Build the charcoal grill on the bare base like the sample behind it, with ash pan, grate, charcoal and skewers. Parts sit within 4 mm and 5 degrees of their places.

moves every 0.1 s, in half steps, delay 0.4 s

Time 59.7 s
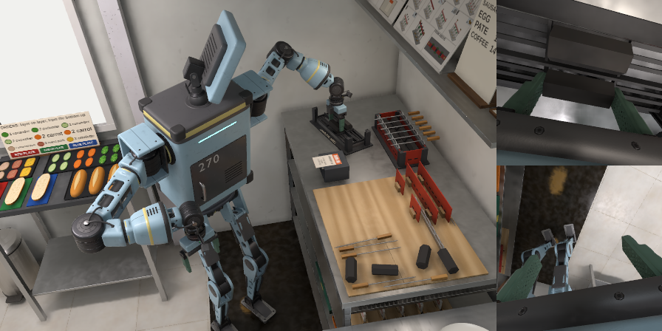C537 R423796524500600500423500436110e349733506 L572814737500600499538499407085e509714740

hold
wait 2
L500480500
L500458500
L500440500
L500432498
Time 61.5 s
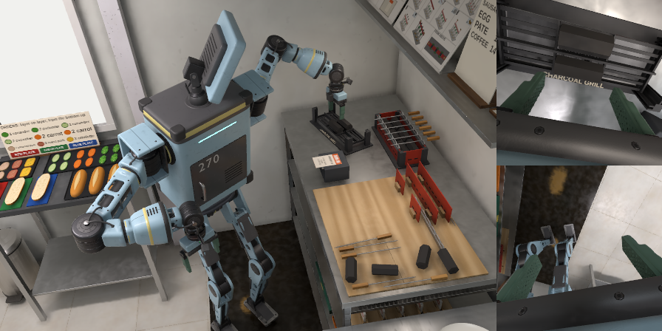C537 R423796524500600500423500436110e349733506 L572797737500600498538498407088e503706741

B542483442
B547481433
B551479428
B553478425
B553478425
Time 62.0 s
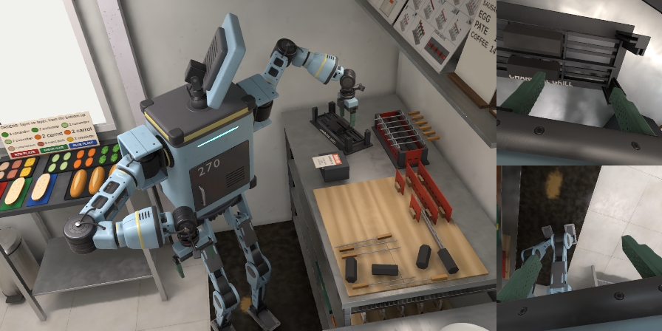C537 R417796516500600500418500443110e342733504 L584797714500600498529498404088e516706724

B550479429
B546481435
B540484443
B532487454
B523491467
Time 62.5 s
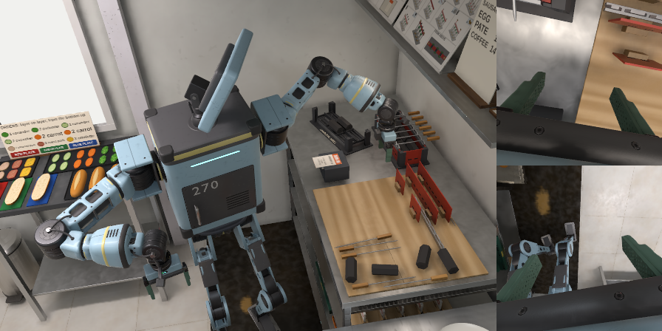C537 R396796494500600500406500467110e319733503 L609797640499600499503499400088e546706669

B513495481
hold
hold
L502502504
hold
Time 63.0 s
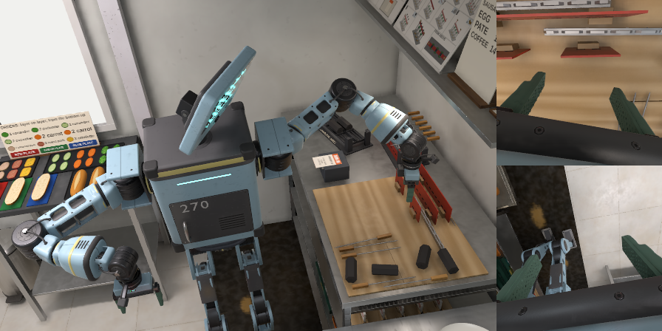C537 R375796481500600500401500487110e302733506 L614797582499600500482499402088e558706621

hold
hold
hold
hold
L507502475500496500500
